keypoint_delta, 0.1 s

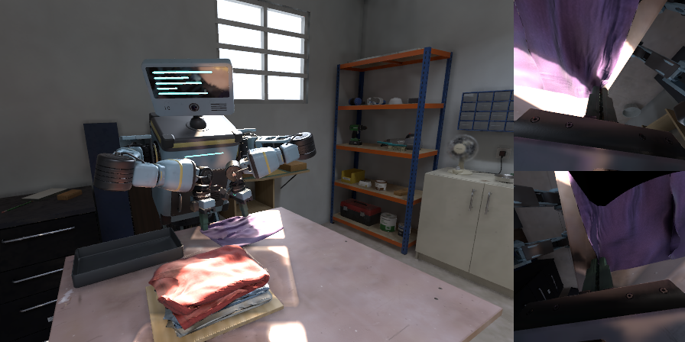R -214 437 959, 1 100 0, 65 -1 -76, 3. L -60 435 1085, 19 97 16, -64 -1 77, 3. Base. Camera 1330, 0 22 98, 100 2 0

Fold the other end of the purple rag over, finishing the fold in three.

R502503497497500503503500496 L503504497497500504503500497 B500500500
